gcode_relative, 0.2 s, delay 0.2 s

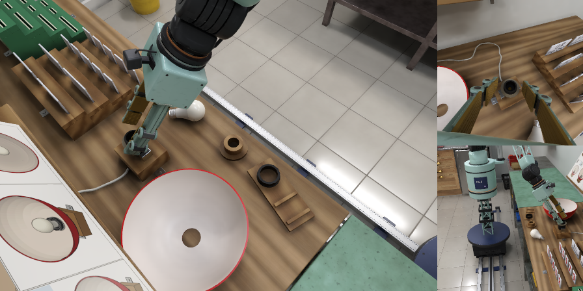R 968 534 126, 32 50 -81, 84 -55 0, 70. Camera 558 629 670, 39 -31 -86, -70 -71 -7

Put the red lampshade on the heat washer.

G91 G1 X-47.5 Y-20.5 Z0.5 A3.6 B4.5 C-5.0 S70.1
